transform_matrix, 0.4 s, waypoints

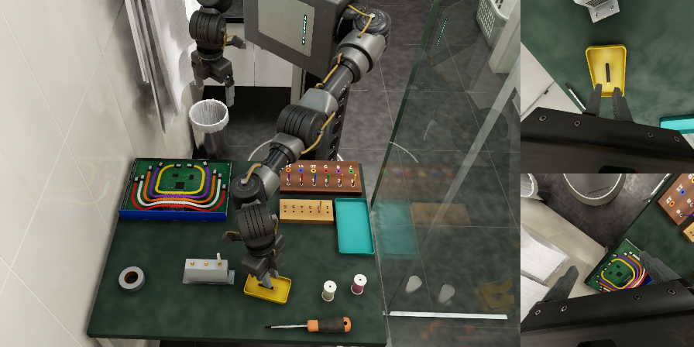R 456 12 235, 0 0 -100, 0 100 0, 110. L 718 445 56, 0 22 -97, -99 -13 -3, 20. Camera 1111 763 1077, -47 -42 -77, -66 75 0
right matrix: -1.000 0.000 -0.001 0.456 0.000 1.000 -0.001 0.012 0.001 -0.001 -1.000 0.235; gripper: 0.110
left matrix: 0.129 -0.992 -0.001 0.718 -0.966 -0.126 0.225 0.445 -0.223 -0.028 -0.974 0.056; gripper: 0.020

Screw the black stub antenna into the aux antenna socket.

right matrix: -1.000 0.000 0.000 0.456 0.000 1.000 0.000 0.012 0.000 0.000 -1.000 0.236
left matrix: 0.410 -0.911 -0.046 0.716 -0.882 -0.409 0.236 0.452 -0.233 -0.056 -0.971 0.052
